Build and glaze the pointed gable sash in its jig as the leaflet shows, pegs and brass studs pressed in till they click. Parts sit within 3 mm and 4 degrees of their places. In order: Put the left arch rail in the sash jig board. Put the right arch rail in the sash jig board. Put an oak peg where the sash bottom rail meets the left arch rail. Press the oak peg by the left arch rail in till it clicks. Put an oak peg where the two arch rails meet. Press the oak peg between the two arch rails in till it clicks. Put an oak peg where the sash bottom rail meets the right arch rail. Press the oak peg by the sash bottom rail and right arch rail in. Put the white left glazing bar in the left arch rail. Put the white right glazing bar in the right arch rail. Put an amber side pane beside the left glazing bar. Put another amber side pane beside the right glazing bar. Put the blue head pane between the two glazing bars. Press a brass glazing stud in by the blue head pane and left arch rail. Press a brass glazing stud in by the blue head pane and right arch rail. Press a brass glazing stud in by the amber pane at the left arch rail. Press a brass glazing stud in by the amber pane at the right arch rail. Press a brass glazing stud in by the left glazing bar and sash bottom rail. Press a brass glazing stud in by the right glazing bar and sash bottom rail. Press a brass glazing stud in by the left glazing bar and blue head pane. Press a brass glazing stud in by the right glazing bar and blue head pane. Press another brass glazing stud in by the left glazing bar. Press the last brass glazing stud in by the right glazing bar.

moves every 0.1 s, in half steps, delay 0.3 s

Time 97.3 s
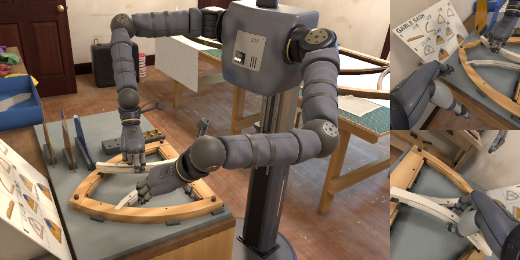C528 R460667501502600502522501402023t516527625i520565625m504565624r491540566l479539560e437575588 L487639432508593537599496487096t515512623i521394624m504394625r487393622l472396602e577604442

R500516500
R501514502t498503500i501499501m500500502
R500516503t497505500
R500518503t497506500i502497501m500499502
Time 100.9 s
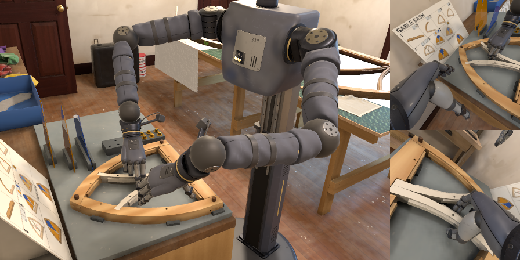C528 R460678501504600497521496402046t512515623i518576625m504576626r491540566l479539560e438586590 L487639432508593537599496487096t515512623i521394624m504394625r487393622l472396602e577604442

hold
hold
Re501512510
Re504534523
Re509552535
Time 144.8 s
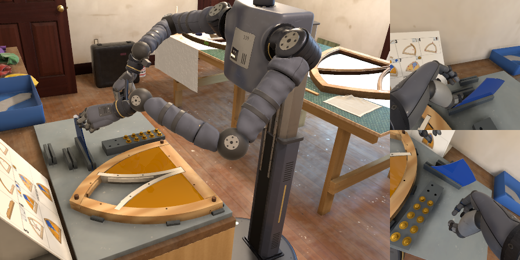C528 R438651583517598495414512450005t515532623i516560623m506543574r490541565l479539559e476588674 L415641526454573551585519549025t516473624i523432625m506432624r490459565l478461559e530632482

R507504523496436511500l500500501 L489512515507492505500e496500520
R507504526496438511500
R507504526496442511500
R507502523496448511500 L502500499
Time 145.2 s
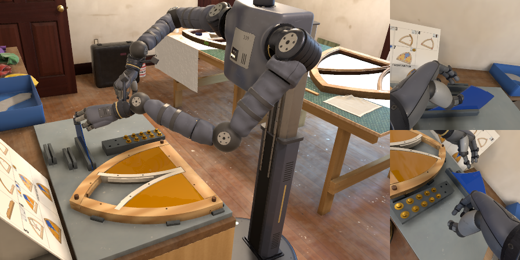C528 R439652588510599497441504420005t515532623i516561624m506544574r490540565l479539559e482582680 L408644538439561550573521565033t515477624i524429625m506429625r490460567l478461560e528636499

R506502516497460508500
R504502510498472504500
R501502504500486503500
hold
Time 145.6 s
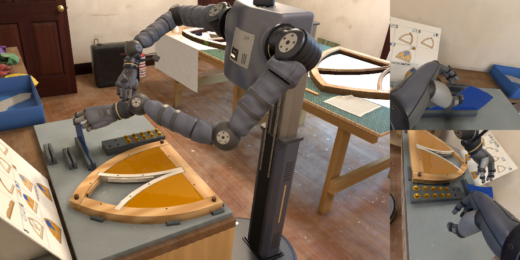C528 R440652594502600497485498401012t515528624i515565625m506544574r490540566l478539560e483580681 L407645539437559550572520567033t515477624i524429625m506429625r490460567l478461560e528636500

hold
hold
hold
R502500499
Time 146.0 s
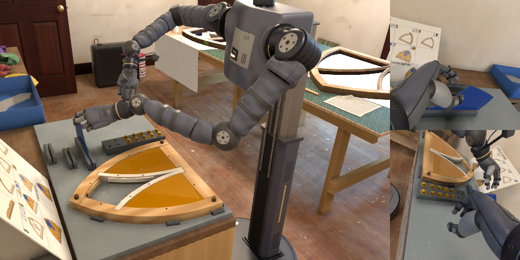C528 R440653596500600496497496400012t515527624i515565625m506544574r490540566l478539560e483581681 L407645539437559550572520567033t515477624i524429625m506429625r490460567l478461560e528636500

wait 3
L493512514e490494504
L487524527e481488506
L482532537e474482509
L480534538e471478512
L486530536e476480513
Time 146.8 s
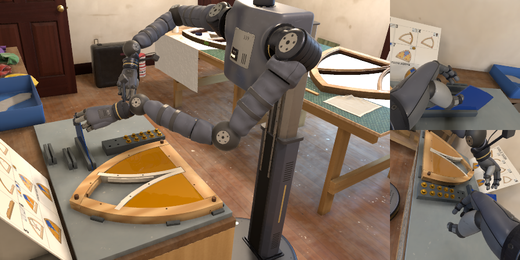C528 R441653596500600497497497400012t515527624i515565625m506544574r490540566l478539560e483581681 L407645539437559550572520567033t515477624i524429625m506429625r490460567l478461560e528636500

L495522528e484486509
L500512516e491494505
L501504504
hold
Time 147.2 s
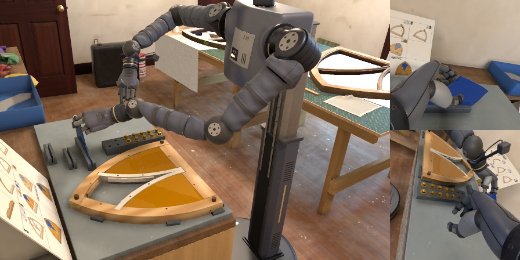C528 R440653596500600497497497400012t515527624i515565625m506544574r490540566l478539560e483581681 L403653548437559550572520567033t515477624i524429625m506429625r490460567l478461560e522632503

hold
Lt501492500i497504500m498498500
Lt502479498
Lt504469491i498503500
Lt505469488i499502500
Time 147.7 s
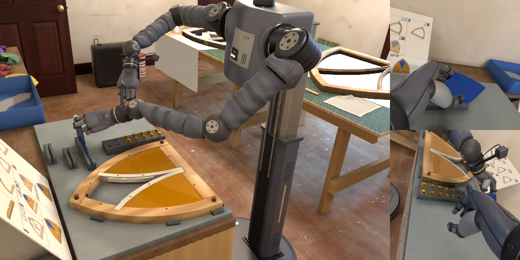C528 R441653595500600497497497400012t515527624i515565625m506544574r490540566l478539560e483581681 L402655550437559550572520567033t515477624i524429625m506429625r490460567l478461560e521631503

Lt505473487i500502500
Li500503499
Lt503481488i500505499
Lt504478484i500509498
